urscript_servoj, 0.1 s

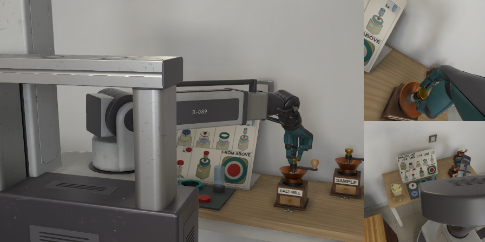R joints 43 88 62 14 -54 -26, 551 -398 163, -2 0 -100, 92 -38 -2, 28, tips 15 26 122, 23 69 123, 6 69 123, -9 31 78, -18 32 70. Torso joints 687. Base. Camera -942 -459 594, 94 28 -21, 29 -96 0
servoj([0.7484, 1.5297, 0.062, 0.2489, -0.9450, -0.4463])
rq_move(178)
set_thumb([0.015, 0.026, 0.122])
set_index([0.023, 0.069, 0.123])
set_middle([0.006, 0.069, 0.123])
set_ring([-0.009, 0.031, 0.078])
set_little([-0.018, 0.032, 0.070])
set_torso([0.687])
set_base([0.000, 0.000, 0.0000])

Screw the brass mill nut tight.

servoj([0.8188, 1.5319, 0.098, 0.5350, -1.1567, -1.0251])
rq_move(187)
set_thumb([0.015, 0.028, 0.122])
set_index([0.023, 0.064, 0.123])
set_middle([0.006, 0.067, 0.123])
set_ring([-0.009, 0.031, 0.077])
set_little([-0.017, 0.033, 0.070])
set_base([0.000, 0.000, -0.0001])
